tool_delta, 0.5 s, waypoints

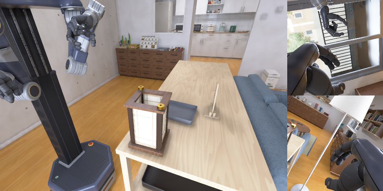R -387 179 352, 54 84 -7, 76 -52 -40, 36, tips 15 22 125, 23 72 126, 6 73 125, -10 40 66, -21 39 59. L -221 74 559, 46 56 -69, 82 4 58, 36, tips 15 -22 124, 23 -73 126, 6 -72 125, -10 -40 66, -21 -39 60. Base. Camera 512, -2 47 88, 100 3 0

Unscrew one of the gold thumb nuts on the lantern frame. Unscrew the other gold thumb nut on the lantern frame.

R501501500500500500501t500499500i500500500m500500500r500500500l500500500 L575449502528542550501t500501500i500500500m500500500r500500500l500500500
